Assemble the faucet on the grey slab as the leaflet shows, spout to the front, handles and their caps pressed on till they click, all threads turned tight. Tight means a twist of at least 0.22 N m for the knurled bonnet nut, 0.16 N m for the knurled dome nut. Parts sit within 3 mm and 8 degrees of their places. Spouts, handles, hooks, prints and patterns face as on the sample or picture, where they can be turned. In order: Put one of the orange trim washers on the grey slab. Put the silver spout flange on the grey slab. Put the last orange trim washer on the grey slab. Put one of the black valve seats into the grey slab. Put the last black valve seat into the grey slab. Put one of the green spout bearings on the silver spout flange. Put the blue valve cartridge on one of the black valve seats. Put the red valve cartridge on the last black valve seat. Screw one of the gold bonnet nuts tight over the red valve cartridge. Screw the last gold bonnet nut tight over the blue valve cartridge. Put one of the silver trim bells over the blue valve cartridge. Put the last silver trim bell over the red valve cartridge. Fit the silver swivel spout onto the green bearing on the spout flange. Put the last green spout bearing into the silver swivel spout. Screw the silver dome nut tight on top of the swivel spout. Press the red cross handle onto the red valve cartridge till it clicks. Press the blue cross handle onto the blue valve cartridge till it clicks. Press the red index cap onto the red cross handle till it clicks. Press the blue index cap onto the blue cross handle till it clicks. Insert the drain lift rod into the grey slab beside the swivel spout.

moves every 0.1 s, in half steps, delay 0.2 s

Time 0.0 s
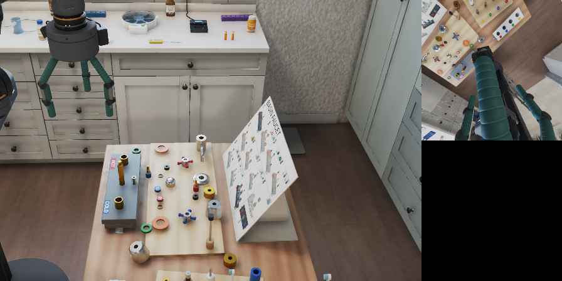C537 R426646473500600500508500400128e375587497

hold
B505500500
B518500500
B534500500
B547500500
B552499500
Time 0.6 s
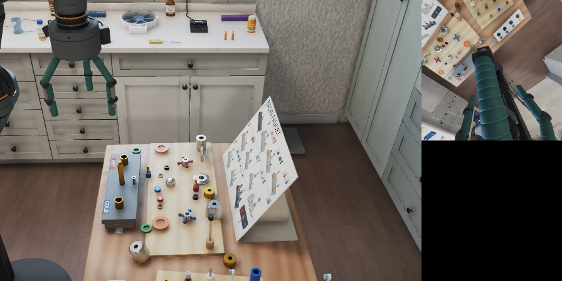C537 R429645473501600500508500400128e378587497

B549499500
B539500500
B522500500
hold
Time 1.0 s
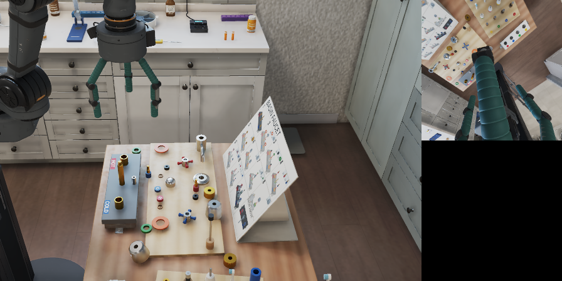C537 R453647475500600500508500400128e398587498

hold
hold
hold
hold
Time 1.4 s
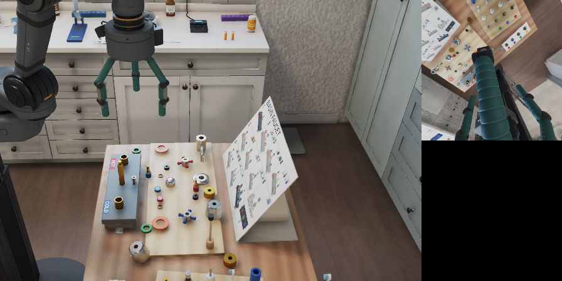C537 R455646475500600500508500400128e404588499

hold
hold
hold
hold
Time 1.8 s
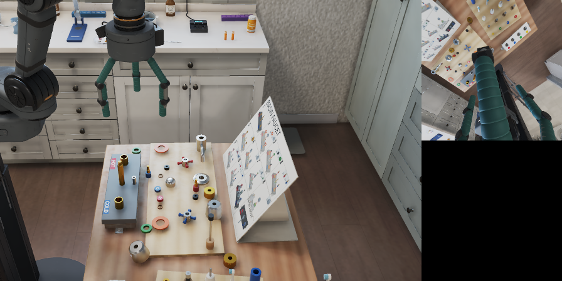C537 R456646475500600500508500400128e404587499

hold
R500504500
R500514500e500516500
R500530500e500534500
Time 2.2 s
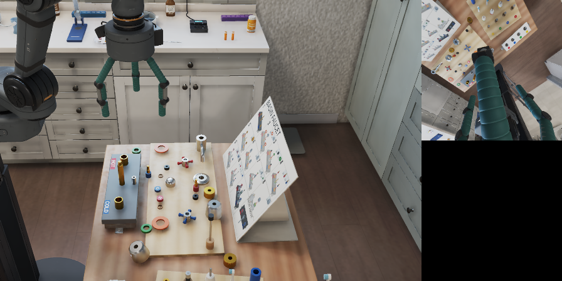C537 R456646475500600500508500400128e404587499

R500546500e500544500
R500556500e497542502
R500550500e498542501
R500544500e500542500
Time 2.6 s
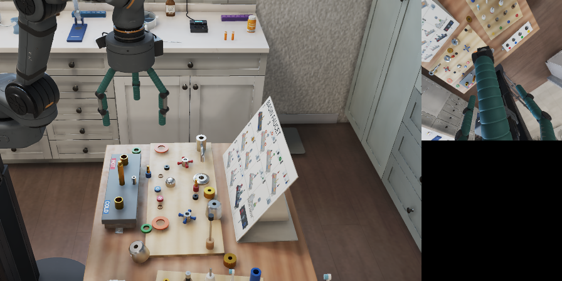C537 R455654475500600500508500400128e404593499

R500540500e500542500
R500534500e502542499
Re503532498
R500504500
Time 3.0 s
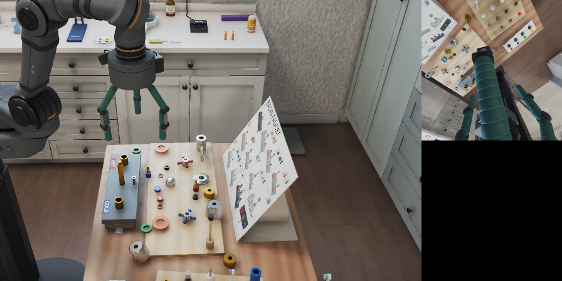C537 R455664475500600500508500400128e403602499

hold
hold
hold
R503522505500496500460
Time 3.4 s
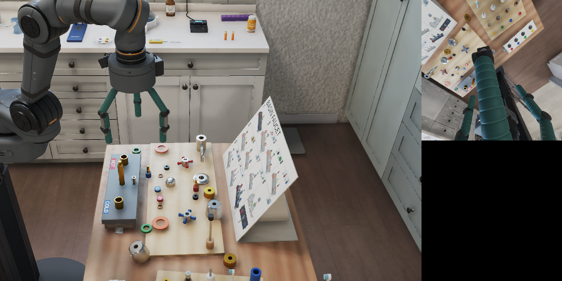C537 R455665475500600500508500400128e404606499

R504544511500492500460
R506568519500488500460
R509586525500484500460
R510596526500482500460
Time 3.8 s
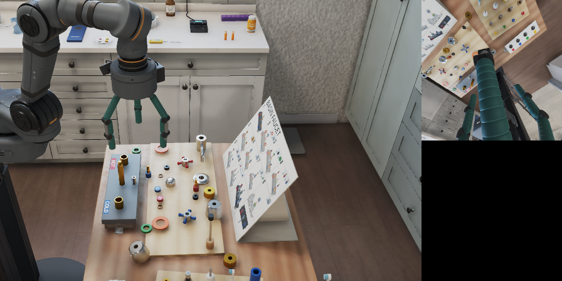C537 R456671477500600500512500401118e403606499

R510598526499482498462
R510598526499482498500
R511598528500482500500
R511598528502482499500
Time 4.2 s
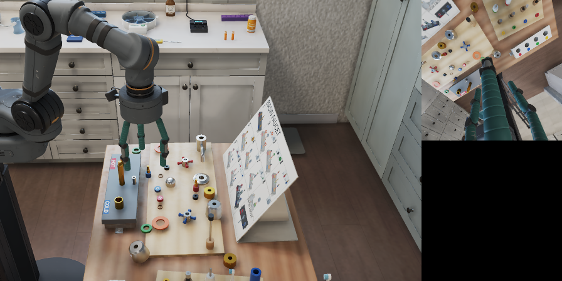C537 R458692482500600500525500403083e404606501

R510600526501482497500
R510598526499482498500
R510598526499482498500
R510598526500482500500
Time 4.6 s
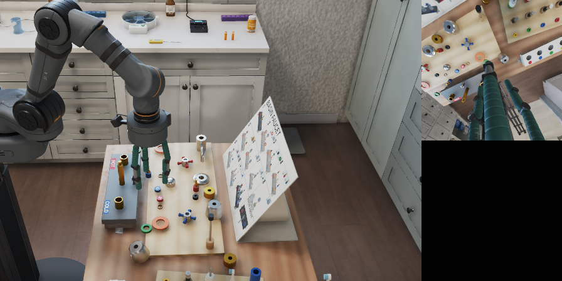C537 R460714488500600500537500407068e411608502

R510598526500482500500
R512598525501480497500
R510596526501482497500
R508586523499484498500
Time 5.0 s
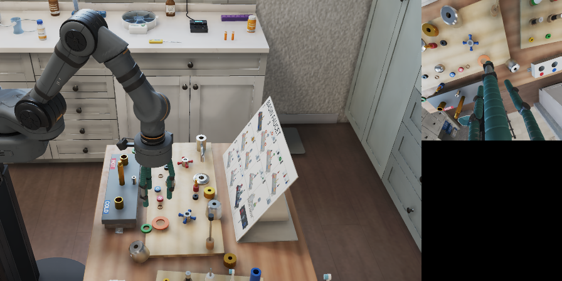C537 R462735494499600500549500413068e425615502

R508572518499486498500
R507544512
R503518505502496499500
R501504502
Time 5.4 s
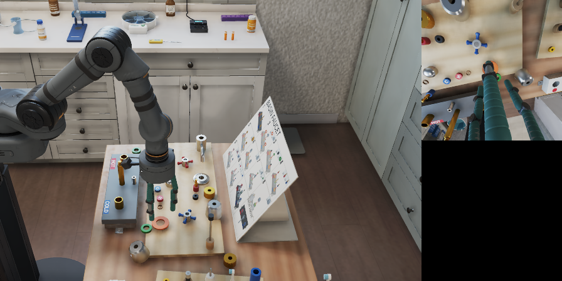C537 R464752498499600500559500419068e437625502

hold
hold
hold
hold
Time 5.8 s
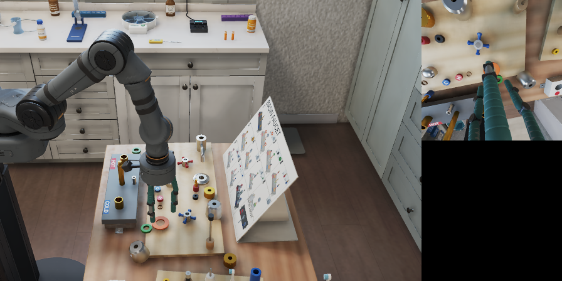C537 R464753499500600500559500420068e439627502

R501514497
R503532496
R503544496
R501546497
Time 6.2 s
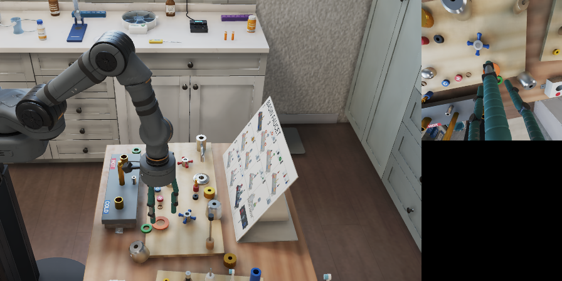C537 R464755498500600500559500420068e440627502

R500538500
R500526500
R500514500499498498500
R500504500500498500479
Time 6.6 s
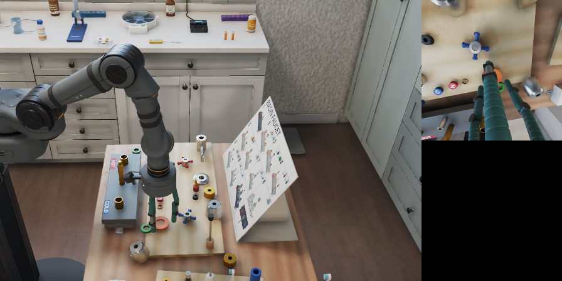C537 R465764498500600500559501420068e445634500

R500500500500500500500
R500500500500504500500
R498500501500502500500
hold
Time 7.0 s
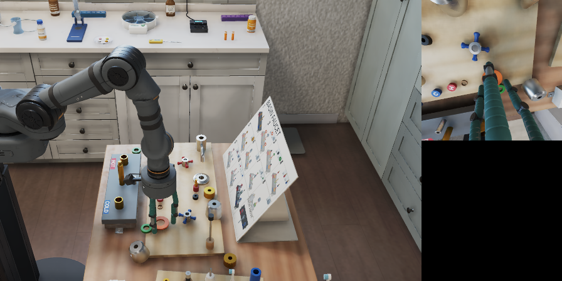C537 R465765498500600500560500420059e446636500

hold
hold
R498482501
R494460501
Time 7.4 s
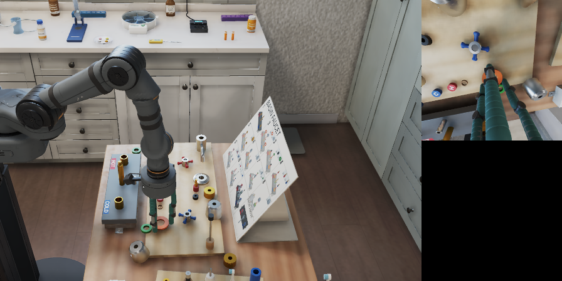C537 R465765498500600500559500419051e446636500

R481440506
R463432511
R442438519
R426452523
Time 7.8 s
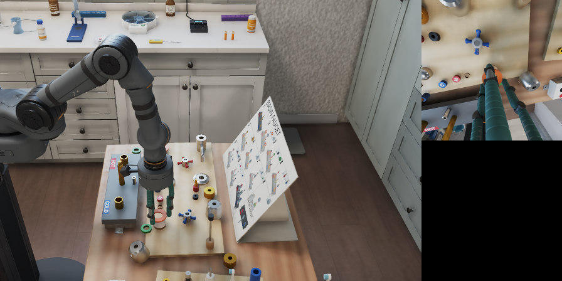C537 R462756499501600500559500420051e441629501

R416464526
R414472527
R428480522e446476505
R443486518e443488497
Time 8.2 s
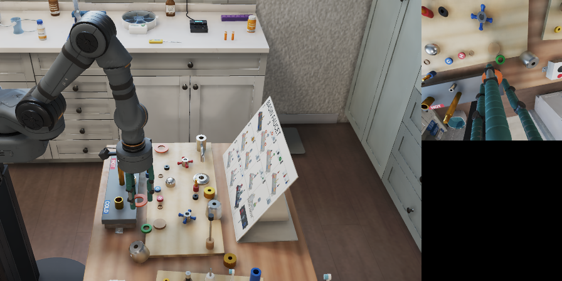C537 R446746504501600500559499419051e429617505

R450490514e446494493
R461502512e465502494
R472516511e487512498
R488518507e499516498
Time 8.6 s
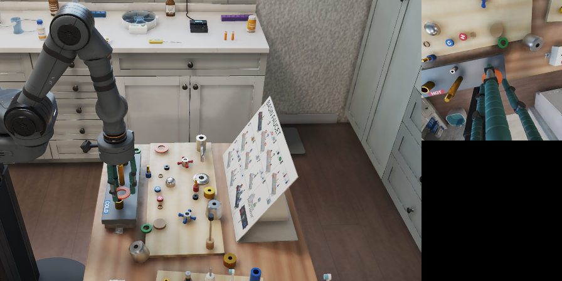C537 R434743507501600500559499419051e417613506

R497512502e501514497
R500506500e501506497
Re496506497
hold
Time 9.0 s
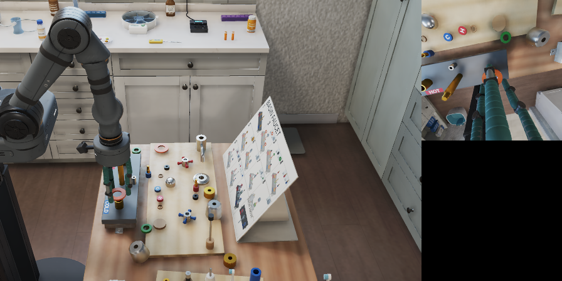C537 R431746508500600500559500419051e416615506

hold
hold
hold
hold
R503512496
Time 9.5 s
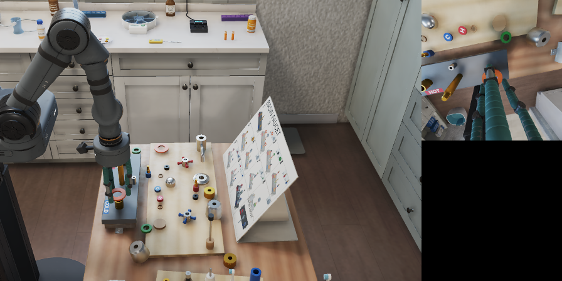C537 R431746508500600500559500419051e415616505

R506524494e513522495
R506526494e511522496
R503520496e510518497
R500510500e504510500
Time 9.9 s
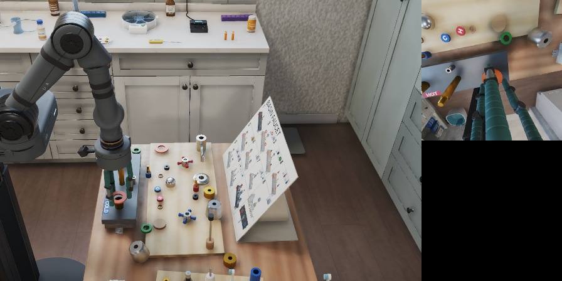C537 R432749508500600500559500419051e417618505

Re505506502
R501506502
hold
hold
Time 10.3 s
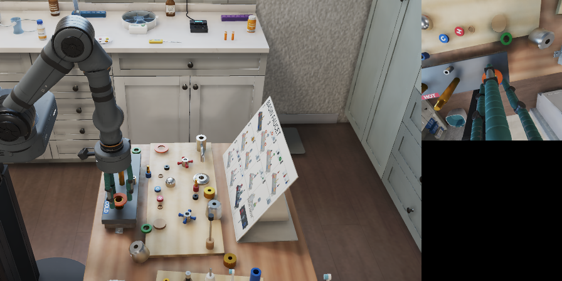C537 R432751507500600500559500419051e418620504

R501502502
R501498502e490502499
R500496500e485500497
Re489498497
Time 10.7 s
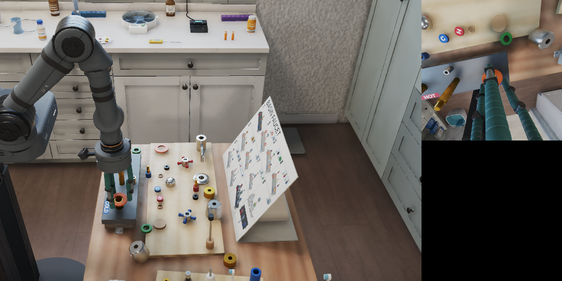C537 R432751507500600500559500419051e418620505

R498502501
R501508502e497508499
hold
hold
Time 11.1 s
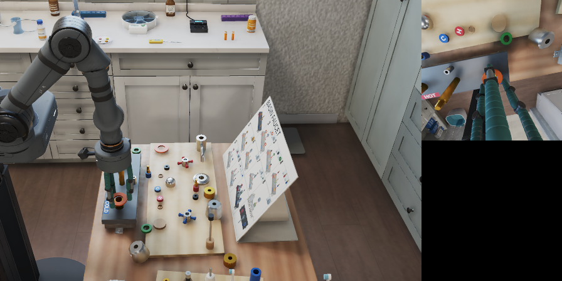C537 R432751508500600500559500419051e416620504

hold
hold
R500516500
R499530498e513528499
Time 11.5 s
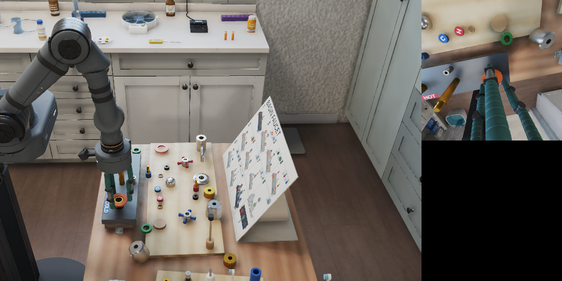C537 R432751507500600500559500419051e415621504

R500532500e510528501
R500526500
hold
R500504500
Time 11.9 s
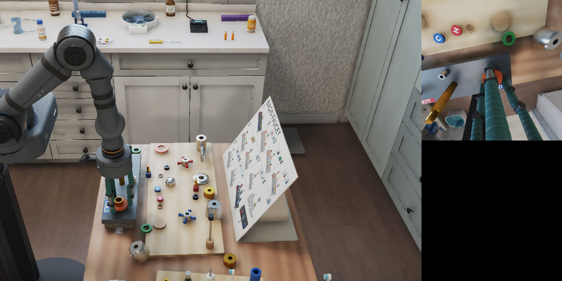C537 R432757508500600500559500419051e418625504

hold
hold
hold
R499500498500500500510
hold
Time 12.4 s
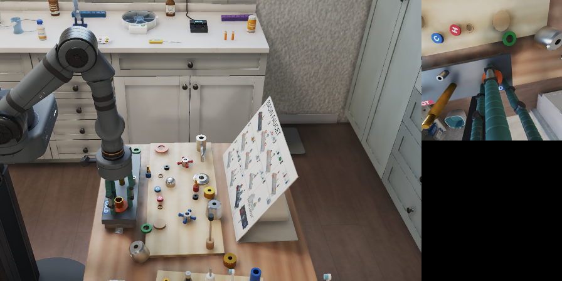C537 R432758507500600500559500419051e419627505

hold
hold
hold
hold
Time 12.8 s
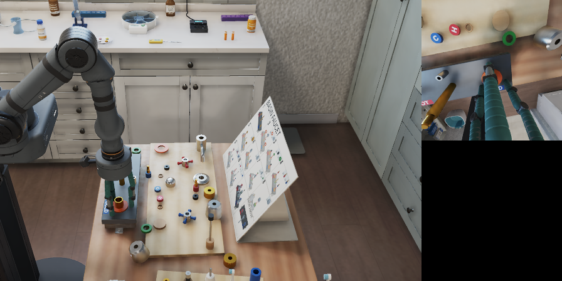C537 R432758507500600500559500419061e418627504

R501476502
R504452503500500500509
R514440508
R527444519500504500500
R552464535498510501500
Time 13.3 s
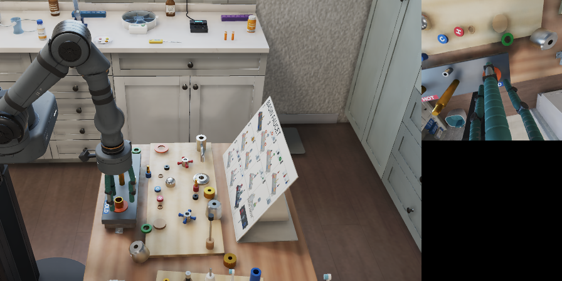C537 R432751508500600500559500419063e415623504

R573488549498514501500
R587504557500516500500
R589510561500516500500
R589512561500518500500
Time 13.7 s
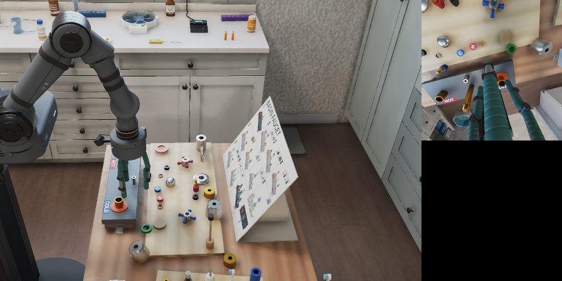C537 R444745516500600500553500415070e415619508

R589512561500518500500
R590512560501516497500
R590510560501516497500
R589510561501516497500
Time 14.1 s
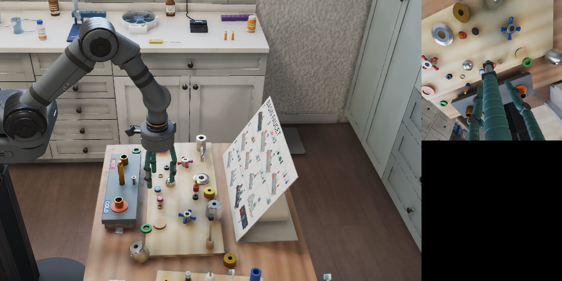C537 R463747529499600500541500409070e429626517

R589510561499516498500
R589512561499516498500
R587512557501516497500
R568512545501512497500
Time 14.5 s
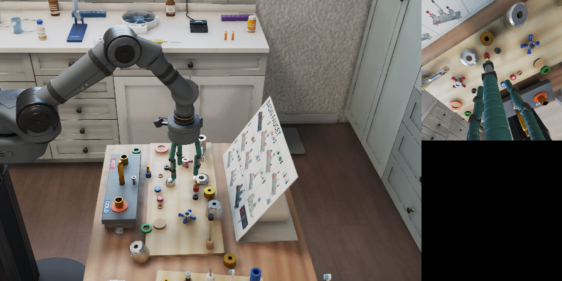C537 R482749542498600500530500405070e441635527

R547510531500508496500
R527510515500504496500e509524509
R510508506
hold
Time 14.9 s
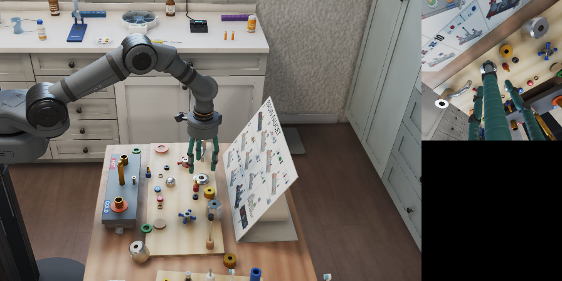C537 R495752551499600500522500402070e450644535

hold
hold
hold
hold
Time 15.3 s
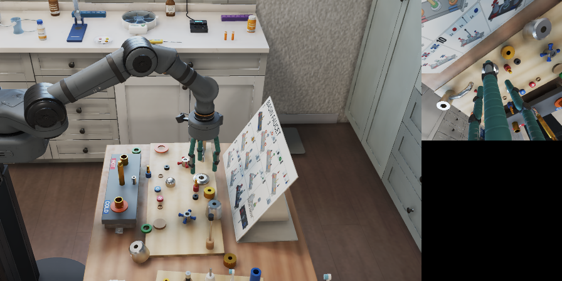C537 R496753551500600500522500402070e450646535

R498516501
R496534505
R496550505
R499556503
R500548500
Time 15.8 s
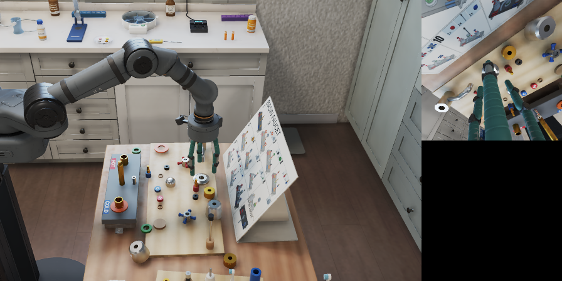C537 R495756552500600500522500402070e451648536

R500534500
R500516500
R500504500500498500477
R500498500500500500500
